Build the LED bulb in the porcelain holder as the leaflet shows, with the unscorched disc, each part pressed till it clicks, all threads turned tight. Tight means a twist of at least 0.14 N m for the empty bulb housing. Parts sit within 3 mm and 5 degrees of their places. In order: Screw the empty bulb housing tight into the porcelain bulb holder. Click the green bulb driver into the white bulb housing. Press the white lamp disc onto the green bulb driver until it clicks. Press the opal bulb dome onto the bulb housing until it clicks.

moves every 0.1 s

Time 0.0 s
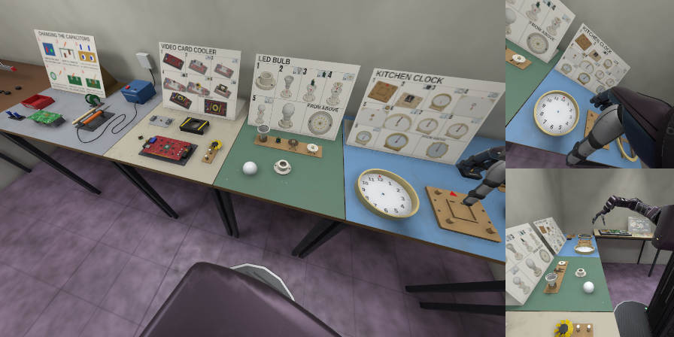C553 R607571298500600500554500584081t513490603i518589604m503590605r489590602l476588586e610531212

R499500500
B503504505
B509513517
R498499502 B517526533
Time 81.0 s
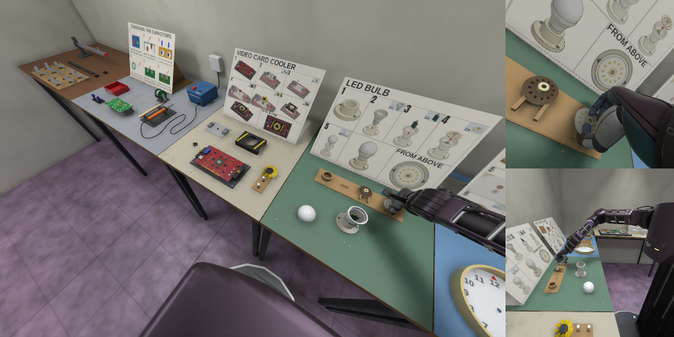C553 R617633313500600500569500572006t514525591i515552591m505536563r492534556l482532550e610554238

R499501499i501496501
Ri500495500
Ri500495500
R499500500i500496500
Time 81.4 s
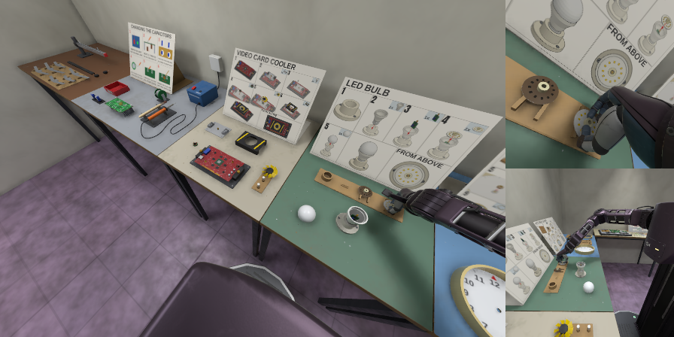C553 R617633313500600500569500572007t514522590i516546591m505536563r492534556l482532550e610554238

Rt500502500i500500499
R499501500t500505499i500498499m500500498r500500498l500501498
Rt500505498i500498498m500500497l501500498
Rt500504499r500500497
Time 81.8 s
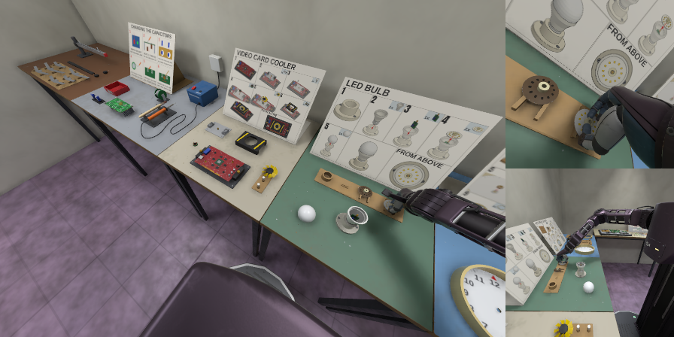C553 R617633313500600500569500572004t514525590i516547591m505537561r492534554l482533548e610554238

Ri501496499m500500497l501500498
Rm500500497r500500498
Rr500500498l500500498
Rm500500497r500500498l500500498
hold
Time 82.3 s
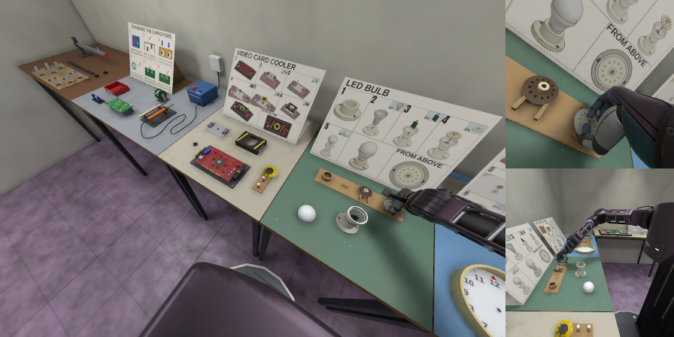C553 R617633313500600500569500572004t515525591i516547592m506537556r492534551l482533546e610554238

R499499500i500496498m500500498r500500498
R499497500
R499494501t500502498m500501499r500501498l500501499
R499489501t500501499i500497499r500501499
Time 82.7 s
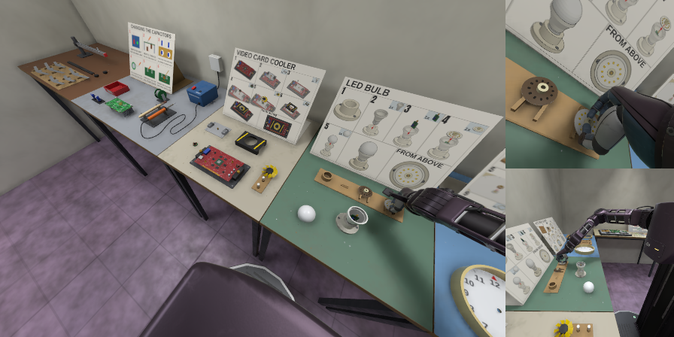C553 R617632313500600500569500572004t514525591i515547592m506537555r492534549l482533545e610553238

R499482500m500500501r500501500l500501500
R499475500l500500501
R498465499i501496498m500500502r500500501
R495458499e501475492
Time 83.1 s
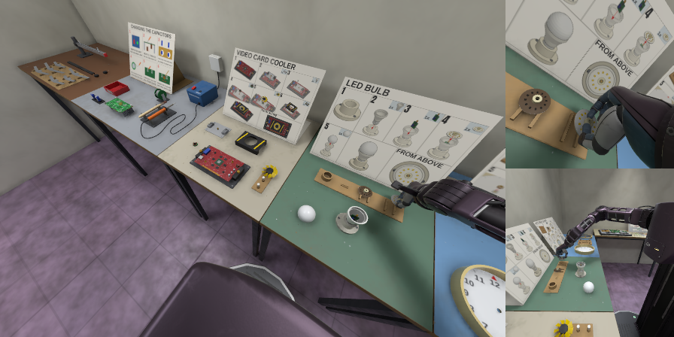C553 R617621313500600500569500572004t514525591i515547592m506537556r492535550l482534545e611549235

R484461495e501477490
R471471490e500483493
R460485486
R456493485
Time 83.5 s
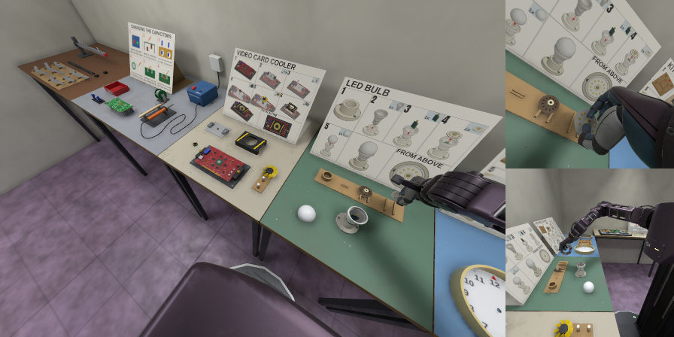C553 R606611309500600500569500572005t514525591i516547592m506537557r492534550l482534545e611542232

R454499485499500500500
R453500484
R453501484t500502498i501495497m500500499
R454500485t500503498r500501499l500501499e496498516
